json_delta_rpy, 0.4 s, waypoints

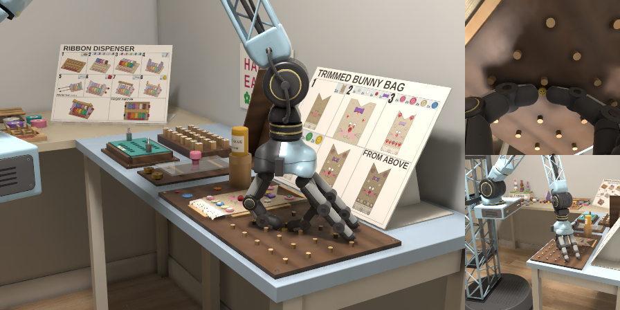R 574 -272 3, 0 -1 -100, 54 -84 1, 9, tips 0 -17 157, 30 124 157, 0 15 160, -30 122 159. Base. Camera -202 -1001 426, 64 72 -26, 75 -66 0

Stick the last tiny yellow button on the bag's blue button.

{"arm": {"position": {"x": 0.1, "y": -0.2, "z": -0.6}, "rotation": {"roll": -0.1, "pitch": 0.0, "yaw": 0.0}, "grip": 0.02, "thumb": {"thumb_x": 0.0, "thumb_y": 1.3, "thumb_z": 0.6}, "index": {"index_x": 0.0, "index_y": -3.5, "index_z": 3.0}, "middle": {"middle_x": 0.0, "middle_y": -3.2, "middle_z": -0.4}, "ring": {"ring_x": 0.0, "ring_y": 0.7, "ring_z": -1.2}}, "base": {"forward": -0.2, "left": 0.0, "turn_left": 0.0}}
